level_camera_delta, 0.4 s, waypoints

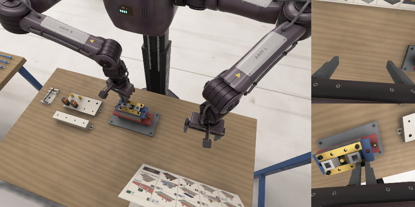R -163 707 429, -1 100 0, -87 0 50, 9. L 160 685 248, 0 100 0, -95 0 31, 110. Base. Camera 857, -2 87 49, 100 3 0

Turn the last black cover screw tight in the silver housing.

R500500500500510500515 L500500500 B500500500
